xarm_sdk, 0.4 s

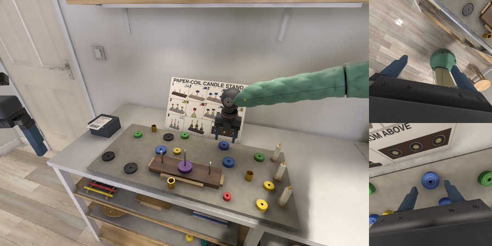R 785 -219 72, 0 1 -100, -34 -94 0, 67. L 447 364 327, 0 0 -100, 0 -100 0, 110. Camera 150 -2 585, 83 -3 -55, -4 -100 0
right.set_servo_cartesian([784.7, -219.0, 72.5, -179.8, 0.3, -20.0])
right.set_gripper_position(520)
left.set_servo_cartesian([446.6, 363.6, 326.6, 179.9, 0.0, 0.0])
left.set_gripper_position(850)

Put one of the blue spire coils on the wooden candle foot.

right.set_servo_cartesian([786.3, -220.0, 62.2, -179.8, 0.1, -19.9])
left.set_servo_cartesian([447.0, 363.9, 326.4, 179.8, 0.0, 0.0])
